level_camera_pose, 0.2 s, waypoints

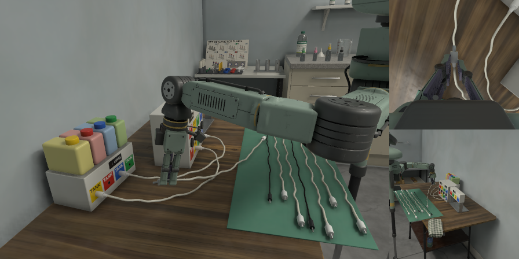R -89 389 626, -19 98 -4, -20 0 98, 15. Base. Camera 1229, -1 37 93, 100 4 0
R478597406481598496480500598015 B500500500

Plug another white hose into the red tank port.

R472597407480598500496500600000
